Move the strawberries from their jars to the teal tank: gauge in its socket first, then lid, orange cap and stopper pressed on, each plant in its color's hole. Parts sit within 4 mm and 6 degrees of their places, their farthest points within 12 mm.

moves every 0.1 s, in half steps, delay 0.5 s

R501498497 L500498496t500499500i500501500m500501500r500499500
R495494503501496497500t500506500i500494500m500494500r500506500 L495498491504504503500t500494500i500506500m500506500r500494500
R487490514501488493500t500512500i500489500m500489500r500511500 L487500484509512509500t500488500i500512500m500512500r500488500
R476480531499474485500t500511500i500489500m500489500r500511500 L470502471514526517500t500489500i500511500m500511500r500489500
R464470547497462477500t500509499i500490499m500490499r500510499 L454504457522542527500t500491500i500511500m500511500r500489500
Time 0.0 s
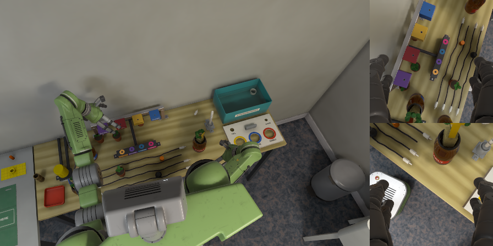C562 R552813373462588529555497583126t518426647i518574647m482574647r482426647e521776304 L416778405542589520558491419126t518574647i518426647m482426647r482574647e413752325

R452462563498450467500t500506500i500489500m500489500r500511500 L439504442527556538500t500494500i500511500m500511500r500489500
R441458575499440460500t500505500i500489500m500489500r500511500 L425506429530568547500t500495500i500511500m500511500r500489500
R432456580502434453500t500505500i500488500m500488500r500512500 L418508421529576553500t500495500i500511500m500511500r500489500
R425458580507432451500t500507500i500489500m500489500r500511500e493486563 L416508421523578556500t500493500i500511500m500511500r500489500
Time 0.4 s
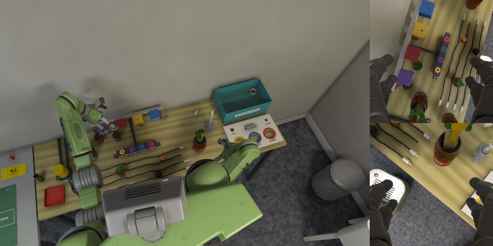C562 R549811377465590525547494588110t518437647i518563647m482563647r482437647e523775305 L413778402538590522550500414110t518563647i518437647m482437647r482563647e413754322

R421462577512432448500t500508500i500489500m500489500r500511500 L414508422518580558500t500492500i500511500m500511500r500489500
R419466576519432447500t500508500i500488500m500488500r500512500 L413508420511582562500t500492500i500510500m500510500r500490500
R418472572524430444500t500509500i500488500m500488500r500512500 L413508420504580562500t500491500i500505500m500505500r500495500
R416474568529430441500t500509500i500488500m500488500r500512500 L415510419498580563500t500491500i500504500m500504500r500496500
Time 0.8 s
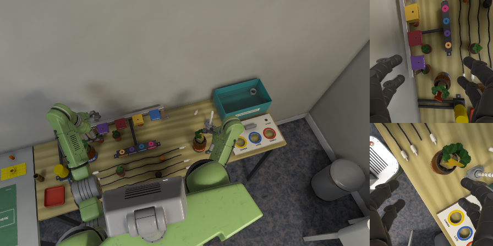C562 R538803392484598512505489599089t518445647i518550647m482550647r482450647e526769316 L398780389520594528502529404089t518555647i518450647m482450647r482550647e413760310

R420478566535432438500t500509500i500495500m500495500r500505500 L416510421491580564500t500492500
R423480564539434438500t500511500i500495500m500495500r500505500 L416510421484578563500t500495499i500513498m500513498r500487498e513512445
R431484562543436438500t500512500 L414508422477576563500t500498500i500501500m500501500r500499500
R439486560547438436500t500504499i500491498m500491498r500509498 L414510422471574564500t500499500
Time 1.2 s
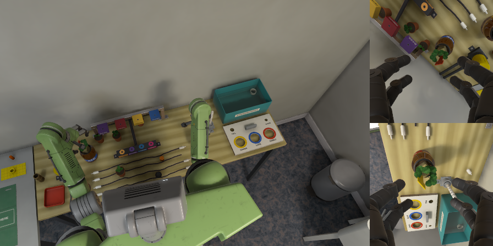C562 R523796409516596522451488587065t518455647i518536647m482536647r482464647e520769325 L379782373497594533438524426067t518545647i518462647m482462647r482538647e414764296

R448490556550444434500t500512496i500478493m500478493r500522493e505542459 L415510423465574562500
R457490551554450432500t500502500i500498500m500498500r500502500 L415510423458572561500i500497500m500497500r500503500
R462494543555456429500t500510498i500492498m500492498r500508498 L415510423453570560500
R467494536557460428500t500497502i500511503m500511503r500488503 L416510425447566558500
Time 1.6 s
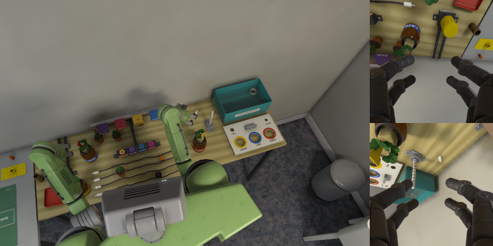C562 R507791424537573557415502552044t518468647i518529647m482529647r482471647e514775323 L361783357474591533405483473052t518537646i518469646m482469646r482531646e416768284

R469498526552460424500i500509502m500509502r500491502 L416510425441564555500
R472502515547462420500 L416510425437560552500
R472510504536464416500 L418510424432558551500
R472520490523464412500 L418512424427554546500
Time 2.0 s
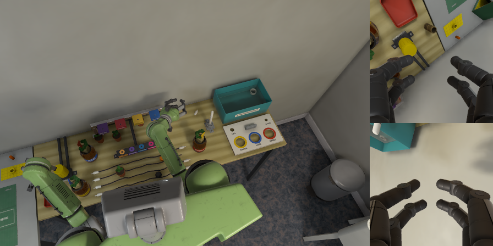C562 R497787436536527589410535526026t518476645i518518645m482518645r482482645e515784316 L342785341452583528423445531057t518537647i518464647m482464647r482536647e419771275

R472528479509466408500 L423510430429548541500
R472536470499468407500 L433508439433542536500
R470538462494470405500 L448508451447532529500
R470540457492472406500 L464506467463520520500
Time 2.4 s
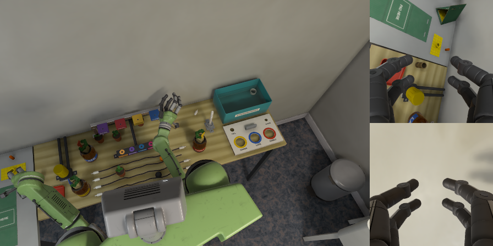C562 R490785441516485598431569522037t518473647i518526646m482526646r482474646e518790313 L326787327436574521463446576057t518537647i518463647m482463647r482537647e420773271

R471542454492472406500 L481502481479510511500
R468538454493470408500
R462528450495470407500 L499500498
R462522448496472404500e506494494
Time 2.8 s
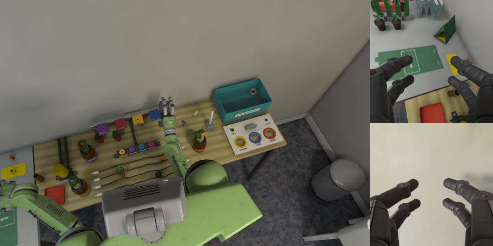C562 R481791436479482596483597515038t518473647i518527647m482527647r482473647e522794306 L310789314422562512504487599057t518537647i518463647m482463647r482537647e420776267

R468510445498480403500e505496502 Le502494499
R470496441500488404500
R477482442505496413500
R484476445509502425500
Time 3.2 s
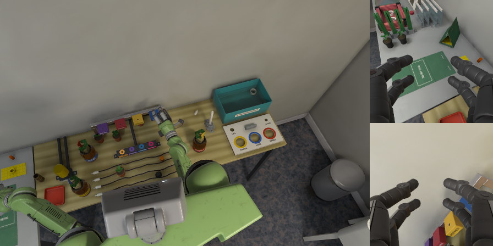C562 R473800427456510589546588513038t518473647i518527647m482527647r482473647e525797298 L306789310419557509511500599057t518537647i518463647m482463647r482537647e420777266

R490476456511504444500
R494480469510504465500
R498488483507502480500
R500494491
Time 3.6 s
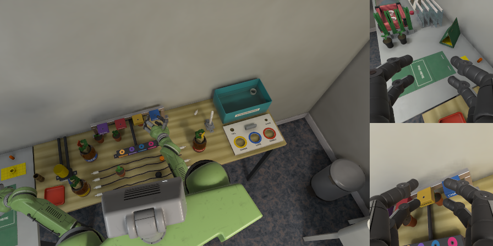C562 R465802415463540584590538521038t518473647i518527647m482527647r482473647e526796298 L306789310419557509511500599057t518537647i518463647m482463647r482537647e420776266

hold
hold
hold
hold
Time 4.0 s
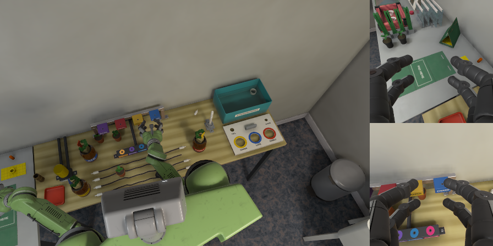C562 R463797407482544588598501520038t518473647i518527647m482527647r482473647e527794301 L306789310419557509511500599057t518537647i518463647m482463647r482537647e420776266

hold
L504496498
R504500498
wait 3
B499497500
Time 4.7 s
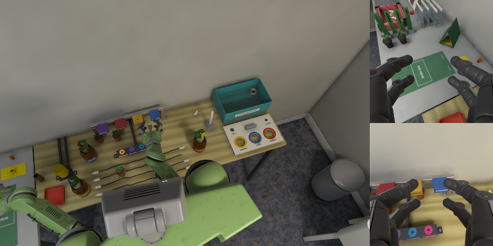C562 R463797407482544588598500520038t518473647i518527647m482527647r482473647e527794301 L306789310419557509511500599057t518537647i518463647m482463647r482537647e420776266

B498490500
B496480500
B494469500
B492459500
B491451500
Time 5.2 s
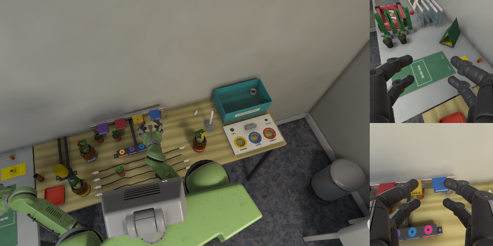C562 R464797407482544588598500520038t518473647i518527647m482527647r482473647e528794300 L306789310419557509511500599057t518537647i518463647m482463647r482537647e421776266

B489444500
B488439500
B488436501
B488434501
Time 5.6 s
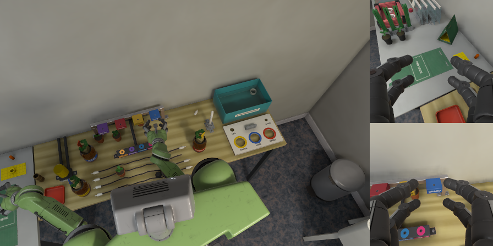C562 R472797409482544588598500520038t518473647i518527647m482527647r482473647e535794303 L314790313419558509511500599057t518537647i518463647m482463647r482537647e428776269

B487434500
B487436500
B488439500
B489444500
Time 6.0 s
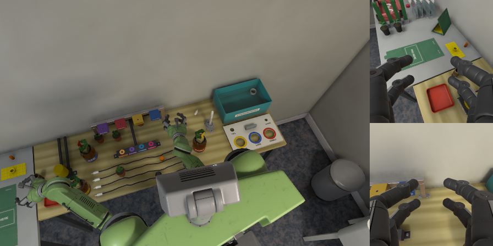C562 R496797418482544588598500520038t518473647i518527647m482527647r482473647e557794310 L339789321419557509511500599057t518537647i518463647m482463647r482537647e450776276

B490450500
B492458500
B494467500
B496478500
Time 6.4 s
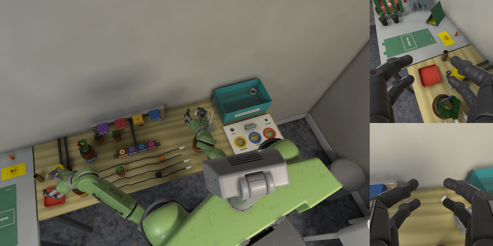C562 R526797427482544588598500520038t518473647i518527647m482527647r482473647e589794321 L369789331418557509511500599057t518537647i518463647m482463647r482537647e482776287

B498488500
hold
hold
hold
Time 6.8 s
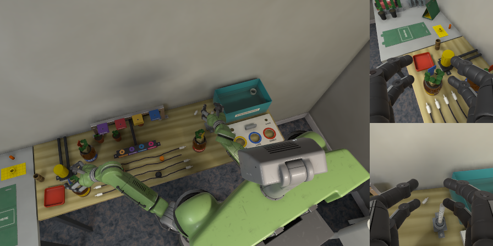C562 R543797433481544588598501520038t518473647i518527647m482527647r482473647e604794326 L385788337418557509511500599057t518537647i518463647m482463647r482537647e497776292

hold
hold
hold
hold
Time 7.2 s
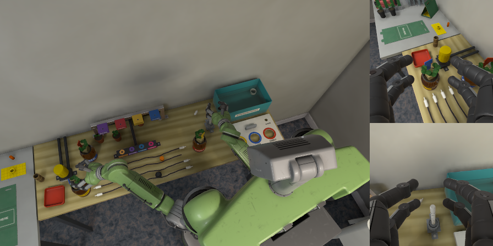C562 R546797434482544588598500520038t518473647i518527647m482527647r482473647e610794328 L389789338419557509511500599057t518537647i518463647m482463647r482537647e503776294

hold
hold
R500508500500502500500
R502520504500506500500
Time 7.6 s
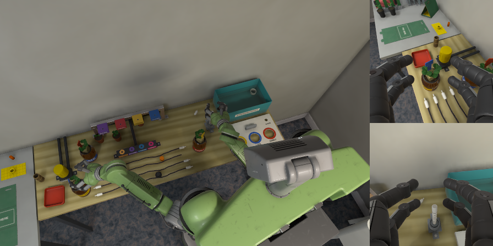C562 R546797434482544588598500520038t518473647i518527647m482527647r482473647e610794328 L389789338419557509511500599057t518537647i518463647m482463647r482537647e503776294

R502536508500508500500
R501548511500510500500
R502554512500512500500
R500554513500510500500
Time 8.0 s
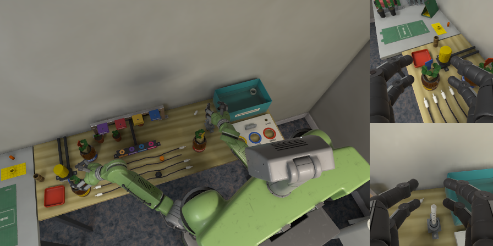C562 R546797434482544588598500520038t518473647i518527647m482527647r482473647e610794328 L389789338419557509511500599057t518537647i518463647m482463647r482537647e503776294

R500548512
R501538506500502500500
R502526504
R502518504
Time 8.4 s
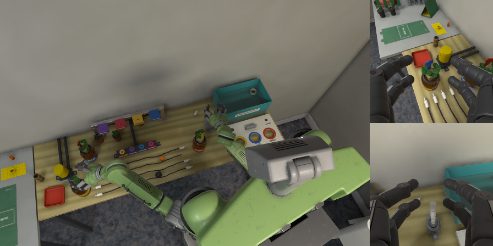C562 R546805437487544589599500514038t518473647i518527647m482527647r482473647e609795329 L389789338419557509511500599057t518537647i518463647m482463647r482537647e503776294

hold
hold
hold
hold
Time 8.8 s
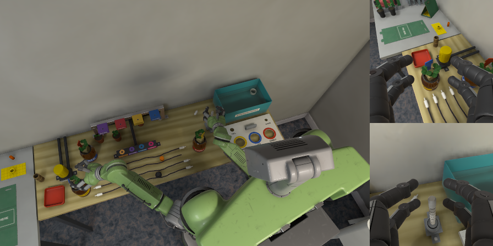C562 R546815439491544589599500510038t518473647i518527647m482527647r482473647e608796331 L389789338419557509511500599057t518537647i518463647m482463647r482537647e503776294

hold
R504498498
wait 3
Ri500493502m500493502r500507502
Ri500485496m500485496r500515496
Ri500485496m500485496r500515496
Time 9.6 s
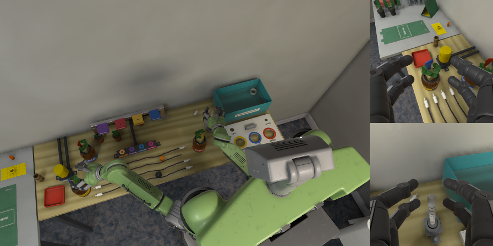C562 R546817439491544589599500510038t518473647i518527647m482527647r482473647e607797331 L389789338419557509511500599057t518537647i518463647m482463647r482537647e503776294

Ri500485495m500485495r500515495
Ri500486494m500486494r500514494
Ri500486493m500486493r500514493
Ri500487493
Ri500487492m500487494r500513494
Ri500490493
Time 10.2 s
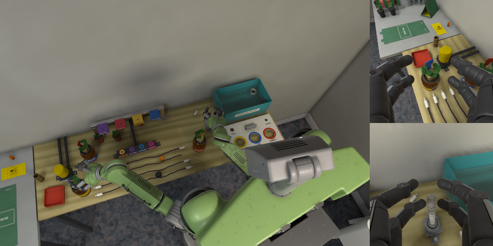C562 R546817439491544589599500510026t518473647i518515644m482515644r482485644e608797331 L389789338419557509511500599057t518537647i518463647m482463647r482537647e503776294

Ri500494494
Ri500497496
hold
R502496499
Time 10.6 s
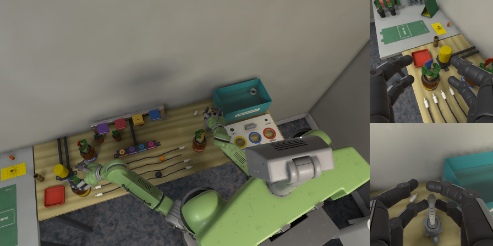C562 R546817439491544589599500510009t518473647i518498637m482512643r482488643e608797331 L389789338419557509511500599057t518537647i518463647m482463647r482537647e503776294

R502490499
R502482499
R502464499
R504446503
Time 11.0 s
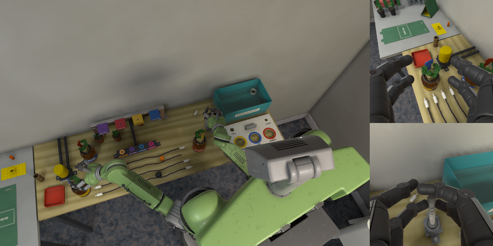C562 R546817439491544589599500510000t518473647i518489629m482512643r482488643e608797331 L389789338419557509511500599057t518537647i518463647m482463647r482537647e503776294

R508426511500502500500
R514412522500504500500
R519406535500504500500
R528408546500506500500
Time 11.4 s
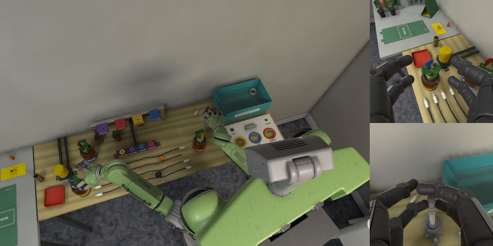C562 R546813440491544589599500510000t518473647i518488629m482512643r482488643e607796331 L389789338419557509511500599057t518537647i518463647m482463647r482537647e503776294

R540416556500506500500
R550426562500508500500
R560444565500508500500
R570460566500508500500
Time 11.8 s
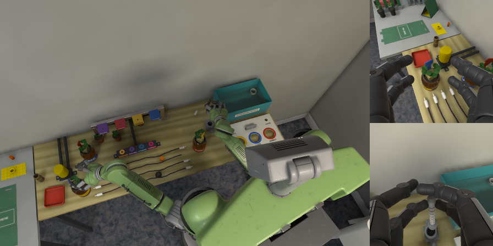C562 R548796444493544589600500508000t518473647i518488629m482512643r482488643e603794335 L389789338419557509511500599057t518537647i518463647m482463647r482537647e503776294

R582476567502506499500
R588486566503506501500
R590496565501508502500
R591500562500508500500
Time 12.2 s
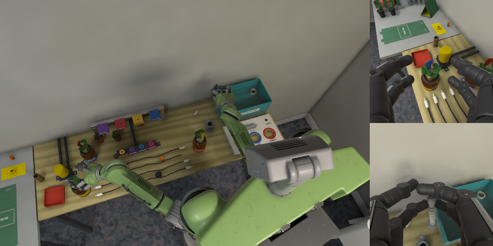C562 R558781457497544590600500503000t518473647i518488629m482512643r482488643e597791345 L389789338419557509511500599057t518537647i518463647m482463647r482537647e503776294

R593504561500508500500
R594504560502506499500
R594504560502506499500
R593504558500506500500
